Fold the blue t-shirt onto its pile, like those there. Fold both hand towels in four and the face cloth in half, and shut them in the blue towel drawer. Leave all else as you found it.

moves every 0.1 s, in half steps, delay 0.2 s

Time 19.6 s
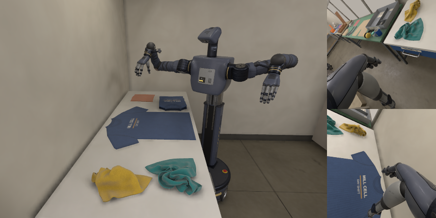C522 R463570612500600500441500419096t515488623i521606624m504606625r487607622l472604602e489568696 L641580492500600500559500581096t515512623i521394624m504394625r487393622l472396602e714540566

R515508480491502482500
R523510472489502477500e501490503
R530510464485504469500e501486503
R536510458484506461500e499484502
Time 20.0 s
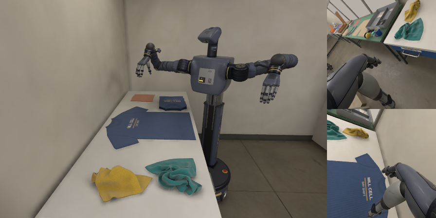C522 R467571607512599494440503420096t515488623i521606624m504606625r487607622l472604602e488567696 L641580492500600500559500581096t515512623i521394624m504394625r487393622l472396602e714540566

R542508453483510452500e497486501
R545506450481514445500e498482499
R544500446479518438500e498482499
R543494445481522428500e496480499
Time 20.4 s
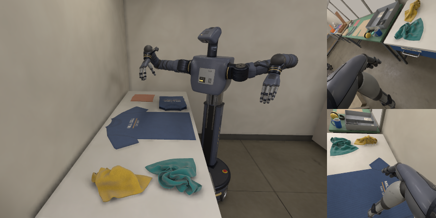C522 R477573597544588480438514423096t515488623i521606624m504606625r487607622l472604602e488563696 L641580492500600500559500581096t515512623i521394624m504394625r487393622l472396602e714540566

R537488443483528420500e494480498
R525484441486536413500e495478496 Le498498499
R510482440491542406500e496478494
R493484440495548399500e493480491
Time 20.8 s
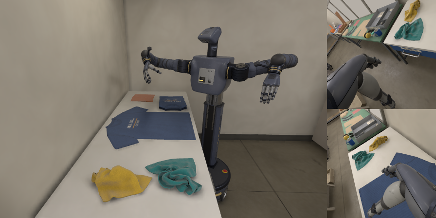C522 R486570585575554462438537431096t515488623i521606624m504606625r487607622l472604602e487560695 L641580492500600500559500581096t515512623i521394624m504394625r487393622l472396602e714540566

R472488441497552393500e491478488
R447502445503558389500e489482488
R425522453509564384500e489486488
R409546464511568383500e489488488
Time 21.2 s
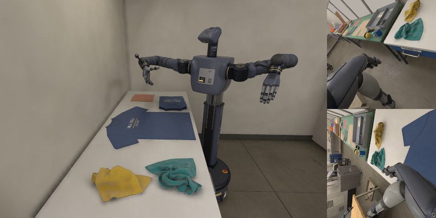C522 R480565570568485428467581452096t515488623i521606624m504606625r487607622l472604602e484554692 L641580492500600500559500581096t515512623i521394624m504394625r487393622l472396602e714540566

R395574478516572383500e488488485
R387600495518578381500e486488480
R381604496512582386500e478500473
R376572480500582398500
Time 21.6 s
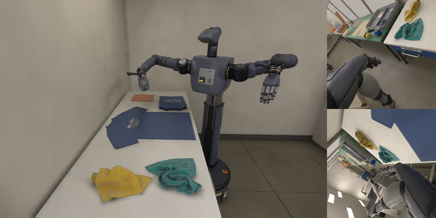C522 R456578564494464407525590464096t515488623i521606624m504606625r487607622l472604602e482552689 L641580492500600500559500581096t515512623i521394624m504394625r487393622l472396602e714540566

R380536462489578411500
R391524460480574417500
R409536470480570417500
R430550482480566417500e475564449
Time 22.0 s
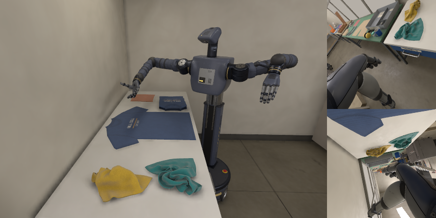C522 R427591559427488433550558436096t515488623i521606624m504606625r487607622l472604602e473561679 L641580492500600500559500581096t515512623i521394624m504394625r487393622l472396602e714540566

R452564492483562416500e482566454
R472578501487560415500e490570456
R492582504489554418500e496570458
R508584507492548421500e500562464
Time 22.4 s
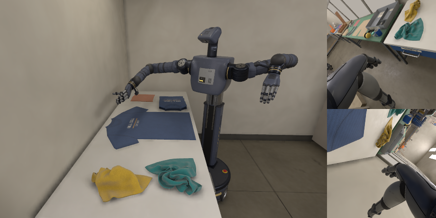C522 R415607558411537472537519409096t515488623i521606624m504606625r487607622l472604602e469575669 L641580492500600500559500581096t515512623i521394624m504394625r487393622l472396602e714540566

R518576508496542427500e503558467
R525566509498534432500e506552470
R529558508500528439500e509550474
R530546506499520449500e510542478
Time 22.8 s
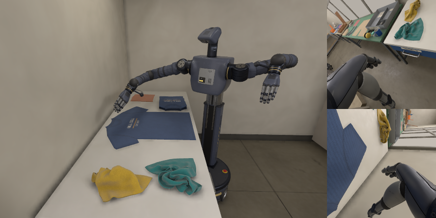C522 R420626561440580494511502401096t515488623i521606624m504606625r487607622l472604602e470587662 L641580492500600500559500581096t515512623i521394624m504394625r487393622l472396602e714540566

R530538504501514456500e510536482
R528528505500512464500e509528486
R522520503499508472500e508520490
R516514502500504481500e505514493
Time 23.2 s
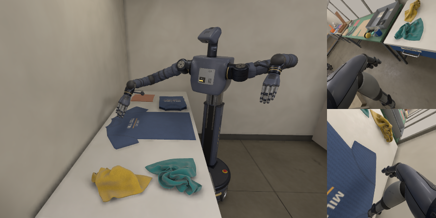C522 R426635562467594500500500400096t515488623i521606624m504606625r487607622l472604602e472594659 L641580492500600500559500581096t515512623i521394624m504394625r487393622l472396602e714540566

R508508501501502490500
R504502499499502496500
hold
hold
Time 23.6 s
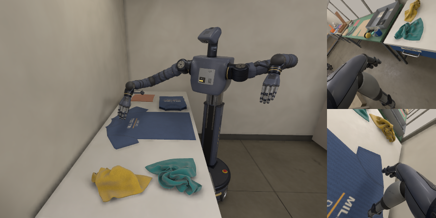C522 R430638563479598501496500400096t515488623i521606624m504606625r487607622l472604602e473597657 L641580492500600500559500581096t515512623i521394624m504394625r487393622l472396602e714540566

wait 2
L499504497501500498500
L495510496501502496500
L494518494504502495500e500504475
L490524492505504493500e499510461
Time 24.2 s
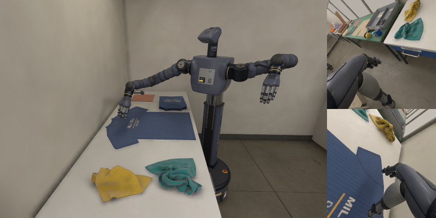C522 R430637563479598500496500400096t515488623i521606624m504606625r487607622l472604602e473597657 L641581492501600500559499581096t515512623i521394624m504394625r487393622l472396602e714540565

L488530487506504489500e499508453
L484538486505506487500e493506442
L479544486505506485500e491508435
L476548485506508483500e486514425
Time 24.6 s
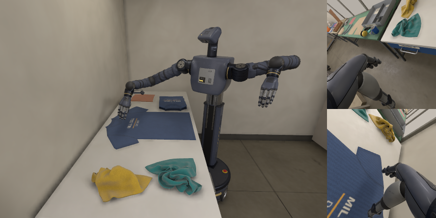C522 R430637563479598500496500400096t515488623i521606624m504606625r487607622l472604602e473597657 L640586491506600504561493579096t515512623i521394624m504394625r487393622l472396602e714541558

L471556486506508483500e485520423
L469562487504508482500e476526417
L464564487504508482500e474530417
L457568489502508484500e466540414
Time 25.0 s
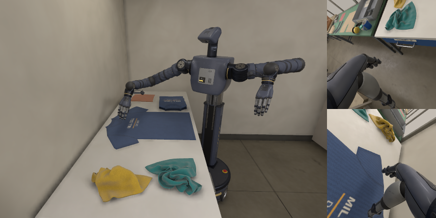C522 R430638563479598501496500400096t515488623i521606624m504606625r487607622l472604602e473597657 L635596488518598507564482575096t515512623i521394624m504394625r487393622l472396602e711544543

L450572493502510484500
L443576499499510485500
L439576504498508489500
L435576511495508490500
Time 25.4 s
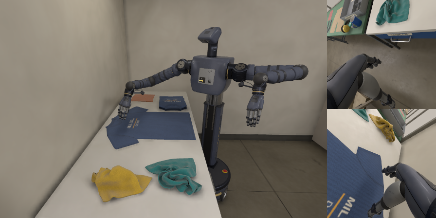C522 R430637563479598501496500400096t515488623i521606624m504606625r487607622l472604602e473597657 L625613485533594508566471570096t515512623i521394624m504394625r487393622l472396602e701556520

L428576519494508494500
L422574528492508497500
L419572537494506500500e426590457
L416566545493504502500e422598468
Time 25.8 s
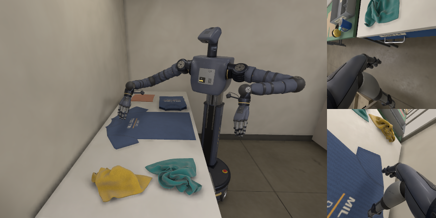C522 R430637563479598501496500400096t515488623i521606624m504606625r487607622l472604602e473597657 L610630488539592503568469567096t515512623i521394624m504394625r487393622l472396602e687572505

L416560553494502506500e421598483
L415552561494500511500e424594494
L416544566493500513500e424592505
L418536571495498515500e424590516
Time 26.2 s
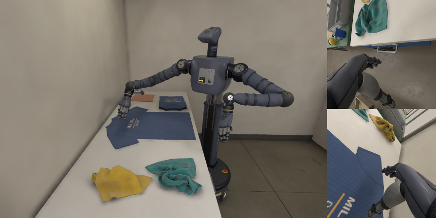C522 R430637562479598501496500400096t515488623i521606624m504606625r487607622l472604602e473597657 L592643498536593498570474566096t515512623i521394624m504394625r487393622l472396602e670593501

L423528575496494518500e428584526
L427520574498492518500e431576533
L432512574498492518500e434568536
L439506572500492519500e441562543
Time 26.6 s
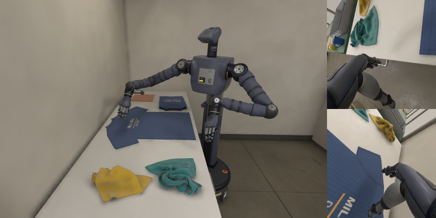C522 R430638563479598501496500400096t515488623i521606624m504606625r487607622l472604602e473597657 L574651513525597495570485570096t515512623i521394624m504394625r487393622l472396602e654611506

R500500500 L445500568500492517500e446556545
L453496562502490518500e451548544
L459492556503490516500e458540541
L466490548504490514500e463532538
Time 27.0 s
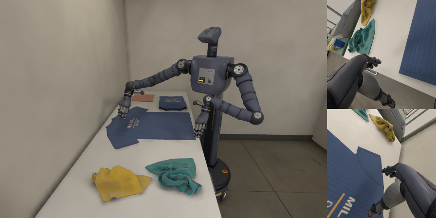C522 R430637563479598501496500400096t515488623i521606624m504606625r487607622l472604602e473597657 L561652528513599497567494574096t515512623i521394624m504394625r487393622l472396602e641623515

L472490539502492511500e469524534
L479492531501494509500e476520527
L485492524502494507500
L490494516502496505500
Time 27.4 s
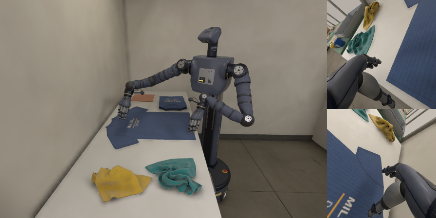C522 R430637563479598500496500400096t515488623i521606624m504606625r487607622l472604602e473597657 L554650537504600499563498578096t515512623i521394624m504394625r487393622l472396602e636628521

hold
L499500502
hold
hold
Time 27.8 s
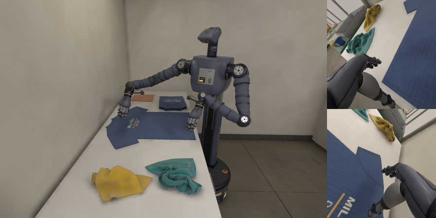C522 R430637563479598501496500400096t515488623i521606624m504606625r487607622l472604602e473597657 L552649541500600500560500580096t515512623i521394624m504394625r487393622l472396602e633630524

hold
R472522496t500507501i500493501m500492500r500493500l500495503 L498510512t500493501i500507501m500508500r500508500l500505503
R441544492t500512501i500488501m500488500r500488500l500491505 L494522523t500489501i500512501m500512500r500512500l500509505
R429554492t500512501i500487501m500488500r500488500l500491504 L491526531t500488501i500513501m500512500r500512500l500509504
R429552492t500512500i500489500m500488500r500488500l501490504 L491526531t500488500i500511500m500512500r500512500l501510504
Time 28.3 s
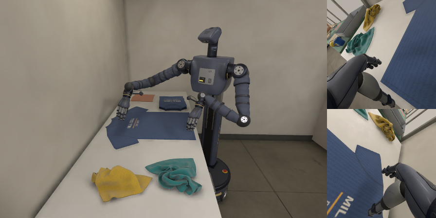C522 R424642562479598501496500400089t515495624i521598626m504599625r488600622l472600605e473599653 L551651543500600500560500580089t515506624i521402626m504401625r488400622l472400605e632631526

R431552493t500512500i500489500m500488500r500488500l501492503 L493526532t500488500i500511500m500512500r500512500l501508503
R433550491t500505500i500499500m500499500r500494500 L494524530499500502500t500496500i500501500m500501500r500506500
R431550491501500503500t501520499i500491500m500495500r500494500l500494501 L492526529t501480499i500509500m500505500r500506500l500507501
R435548492t500501500i500500499m500499500l500495500 L495526528t500499500i500500499m500501500
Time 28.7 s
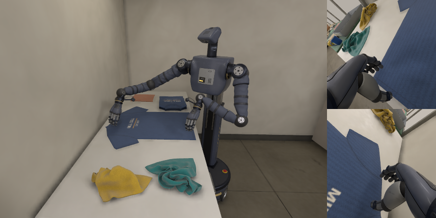C522 R409653560480598501496500400063t515508624i521586626m504586625r488586622l473589609e472602639 L549656550500600500560500580063t515492624i521414626m504414625r488414622l473411609e631634531

R460530494t501517498i500490499m500493499 L496514518t501483498i500510499m500507499
R485510499t499495500i500499500m500497500 L498504506500500500500t499505500i500501500m500503500
L502500501
hold
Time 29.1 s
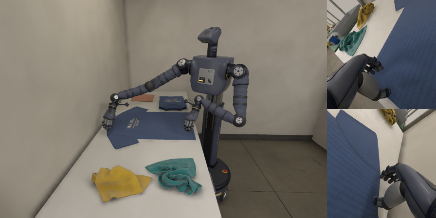C522 R400660559480598501497500400047t516519624i521580625m504583625r488583622l473584609e471601627 L548660554500600500560500580048t516481624i521420625m504417625r488418622l473416609e630635533

Rt500496500i500501500 Li500499500
Ri500501500 Li500499500
R501500498
L501500498
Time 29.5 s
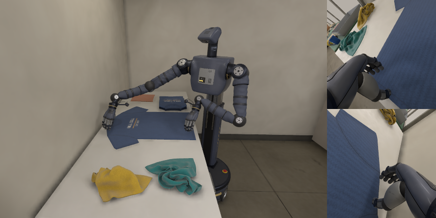C522 R400660559479598501496500400055t515512624i521581625m504582625r488583622l473584609e471601627 L548660554500600500560500580055t515488624i521419625m504418625r488418622l473416609e630635534

hold
hold
hold
R500510500 L500510500
R500522500 L499522502
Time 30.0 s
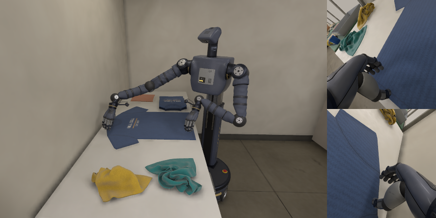C522 R400660559479598501496500400056t515512624i521582625m504582625r488583622l473584609e471601627 L548660553500600500560500580055t515488624i521418625m504418625r488418622l473416609e630635533

R503526499 L501528503
R503524499 L499524502
R502516501 L500514500e501498496
hold
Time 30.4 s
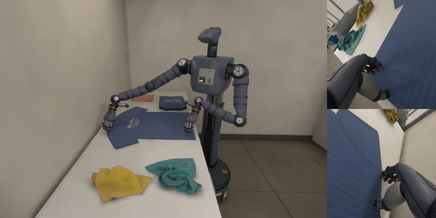C522 R400664559479598501496500400056t515512624i521582625m504582625r488583622l473584609e472602625 L548664554500600500560500580055t515488624i521418625m504418625r488418622l473416609e632635534

L500500500
hold
hold
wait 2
L501500503
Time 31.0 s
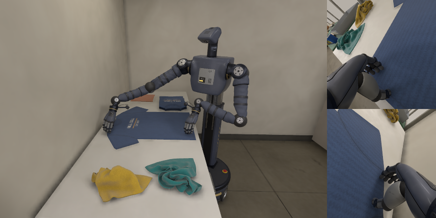C522 R400666559479598501496500400056t515512624i521582625m504582625r488583622l473584609e472602625 L548666554500600500560500580055t515488624i521418625m504418625r488418622l473416609e632635534

hold
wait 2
R500502500
R500506500 L500504500
R498506499 L500508500
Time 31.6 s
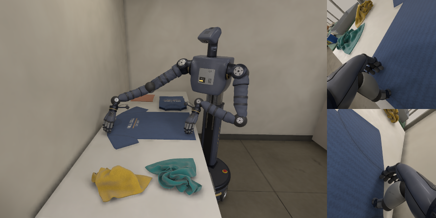C522 R400666559479598501496500400056t515512624i521582625m504582625r488583622l473584609e472602625 L548666554500600500560500580055t515488624i521418625m504418625r488418622l473416609e632635534

R498506499 L500510500
R500508500 L501508498
R500508500 L500510500
R497510501501498498500
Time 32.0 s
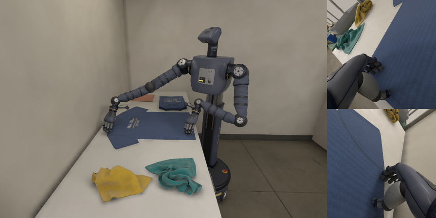C522 R400666559479598501496500400056t515512624i521582625m504582625r488583622l473584609e472602624 L548667554500600500560500580055t515488624i521418625m504418625r488418622l473416609e632635534

Lt501500500
hold
hold
hold
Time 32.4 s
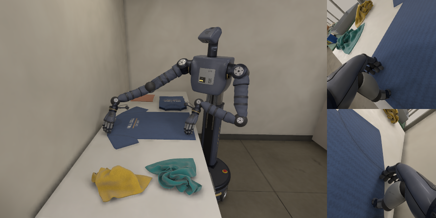C522 R400667559479598500497499400056t515511624i521581625m504582625r488583622l473584609e472601622 L548667554499600500560501580055t515488624i521418625m504418625r488418622l473416609e632635534

R499512502t500501500 L501508498m500501501
hold
Ri501501500
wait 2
Rt500506500i500495500m500495500r500495500l500495500 Lt500495500i500505500m500505500r500505500l500504500
Rt500505500
Rt500505500m500495500r500495500l500495500 L500508500i500505500m500505500r500505500l500504500
Rt501505500i500495500m500495500r500495500l500495500 Lt500495500i500505500m500505500r500505500l500504500
R499512502m500495500r500495500l500495500 Li500505500m500505500r500505500l500504500
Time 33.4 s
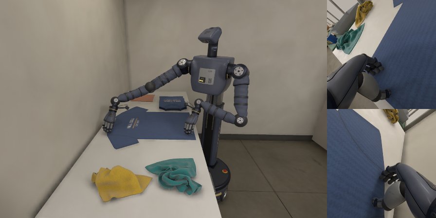C522 R400667559479598500497499400050t514514624i521579625m504578625r488578622l473580609e472601622 L548667554499600500560501580049t515486624i521422625m504422625r488422622l473420609e632635534

Ri500495500m500495500r500495500l500495500 Lt500496500i500505500m500505500r500505500l500504500
Rt500505500m500495500r500495500l500495500 Lt501496500i500505500m500505500r500505500l500504500
R499514502i500496500m500495500r500495500l500495500 Lt501495500i500505500m500505500r500505500l500504500
Rt500505500i500496500m500495500r500495500l500495500 L501510498i500506500m500505500r500505500l500504500
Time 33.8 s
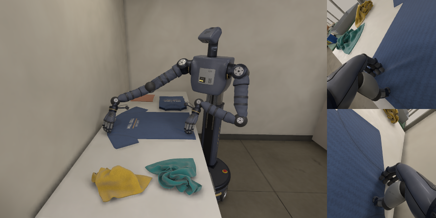C522 R400667559479598500497499400043t515516624i521577625m504572625r488572622l473574609e472601622 L548667554499600500560501580042t514483624i521426626m504426625r488428622l473424609e632635534

Rt501505500i500496500m500495500r500495500l500495500 Lt500495500i500506500m500505500r500505500l500504500
R499512504t501505500i500496500m500495500r500495500l500495500 Lt500495500i500506500m500505500r500505500l500505500
Rt501505500i500496500m500495500r500495500l500495500 Lt500495500i500506500m500505500r500505500l500505500
R499514502t501506500i500496500m500495500r500495500l500495500 Lt500495500i500506500m500505500r500505500l500505500
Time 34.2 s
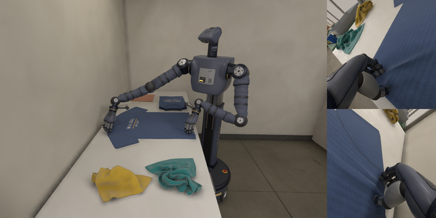C522 R400667559479598500497499400036t514520624i521574625m504566625r488566622l472567609e472601622 L548667554499600500560501580033t515480624i521432626m504432625r488434622l473430609e632635534

R499514502t501506500i501496500m500495500r500495500l500495500 Lt500495500i500507500m500505500r500505500l500505500
Rt501506500i501496500m500495500r500495500l500495500 Lt500494500i500507499m500505500r500505500l500506500
Rt501506500i500496500m500495500r500495500l500495500 L500510500t500494500i500508499m500505500r500505500l500506500
R499512504t500507500i500496501m500494500r500494500l500495500 Lt500494500i500507499m500505500r500506500l500506500
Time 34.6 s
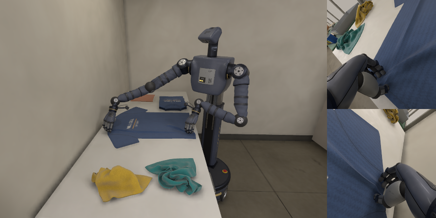C522 R400666559479598500497499400027t514524625i521571625m504560626r488560622l472561609e472601622 L548666554499600500560501580022t515475625i521437626m504438625r488440622l472436609e632635534

Rt500507500i500496501m500494500r500494500l500495500 Lt500494500i500506500m500505500r500506500l500506500
Rt500507500i500495500m500494500r500494500l500495500 Lt500494500i500506500m500505500r500506500l500506500
R499514504t500507499i500493499m500494499r500494500l500494500 L503508499t500493500i500506500m500505500r500506500l500506500
Rt500508499i500492499m500494499r500495500 Lt500493500i500507499m500505500r500505499l500506500
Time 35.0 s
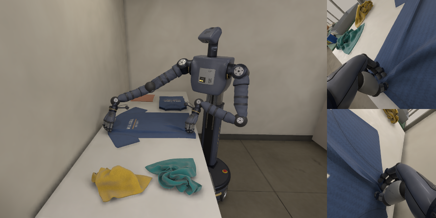C522 R400666558479598500497499400016t515530625i521567626m504553626r488553622l472555609e472601622 L548667554499600500560501580010t515469625i521444626m504443625r488447622l472444610e632635534

Rt500507500l501497500 Lt500493500i499508498m500505500
Rt501507500i500495500 Lt500492499m500506499
Rt501502499i500495500 L501510498t500494499i499504499m500502499r500501500
Ri500495500 Lt502477492i498513495m500506497
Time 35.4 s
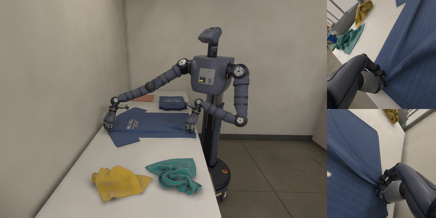C522 R400666558479598500497499400006t514534625i521560625m504549626r488547622l472550609e472601622 L548666554499600500560501580002t515465626i522448626m504447626r487452621l472450610e632635534

R499512504i500494500 Lt504461481i497522490m500511494
Ri500494499 Lt507451470i497528485m501514492
Ri500493499 Li497528485
R499514504i500493499
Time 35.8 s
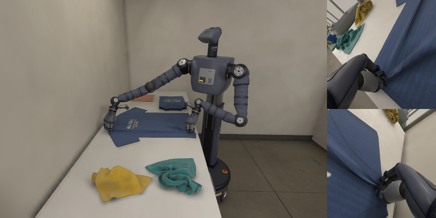C522 R400666558479598500497499400004t515533625i521556626m504548626r488547622l473549609e472601622 L548666554499600500560501580000t514464626i521449626m503448626r487453622l472451610e632635534

Rt501512497i500495498m500497498 Lm504514493
Rt503530488i499486493m501492495 Lt507452471i496529484
Rt506544477i498479488m501487493
Rt507546473i497477487m502485491
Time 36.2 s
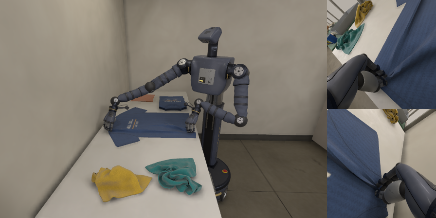C522 R400666558479598500497499400002t515533625i521552626m504548626r488547622l473549609e472601622 L548666554499600500560501580000t515463625i522448626m503448626r487453622l472451610e632635534

hold
R499512504m501484491 Lt507452471
Rt507545474i498476488
L500510500
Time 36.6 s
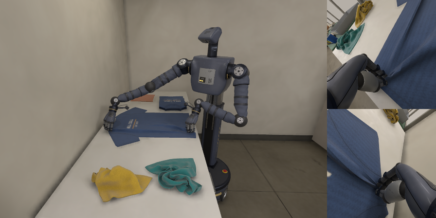C522 R400666559479598500497499400000t515536624i521553625m503550626r488547622l473549609e472601622 L548666554499600500560501580000t515463625i522448626m504448626r487453622l472451610e632635534

hold
Ri498475487
hold
hold
Rt507545474
hold
hold
L501508498
hold
L500510500
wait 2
R499510502
hold
R499512504
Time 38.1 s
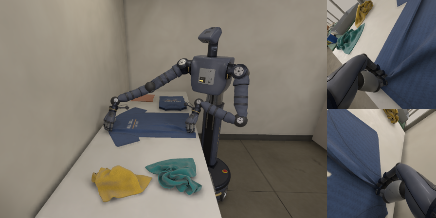C522 R400666558479598500497499400000t515536624i521552626m504550627r488547622l473549609e472601622 L548666554499600500560501580000t515463625i522448626m504448626r487453622l472451610e632635534

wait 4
R499508502 L501506498
R499500502e502490501 L501496498e502486501
R499484504e503474499 L501482498e502472501
R499466502e502462501 L500466500e502460501
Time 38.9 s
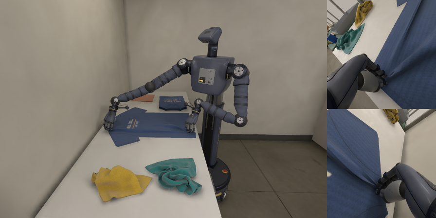C522 R400666559479598500497499400000t515536624i521552626m504550627r488547622l473549609e472601622 L548666554499600500560500580000t515463625i522448626m504448626r487453622l472451610e632635534

R500448500t506540479i498479489m502486492e500458506 L502452501e497458501
R500448500t504533485i498483492m501488493e500458506 L502450501e497458501
R499456502t503525491i499487495m502490495e499460502 L500456500e498460499
R500462500t503524491m501490495e500462500 L500460500e500460500
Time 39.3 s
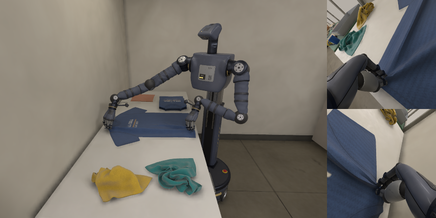C522 R400658559479598500497500400000t514536624i521552626m503550627r488547622l473549609e472592623 L548658554500600500560500580000t515463625i522448626m504448626r487453622l472451610e632626534

R500460500e499460502 L500460500e500460500
R500458500e499460502 L502460501e500460500
R500460500e501462498 L502464501e500460500
R501462498e501462498 L502464501e502460501
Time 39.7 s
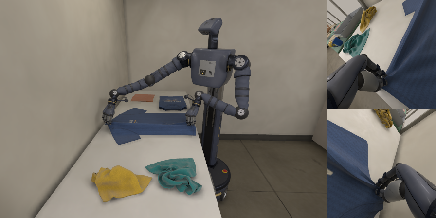C522 R400649559480598501497500400001t515536625i522553626m505550627r488547622l473549609e472584624 L548649554500600500560500580000t515463625i522448626m504448626r487453622l472451610e632618534

R501464498e501460498 L501464498e501460503
R500462500e500460500 L501462498e499460502
R500462500e500462500 L500460500e500460500
R500462500e500462500 L502462501e500460500
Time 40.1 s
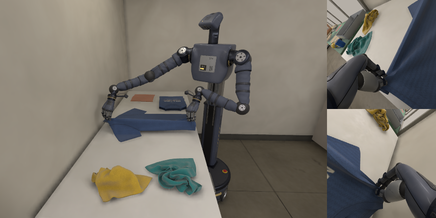C522 R400642559480598501497500400001t515536625i522553626m505550627r488547622l473549609e472577623 L548642554500600500560500580000t515463625i522448626m504448626r487453622l472451610e632611534

R500466500e501462496 L502466501e502460501
R500476500e503464492 L500476500e504462501
Re502480494 Le502478501
R500498500
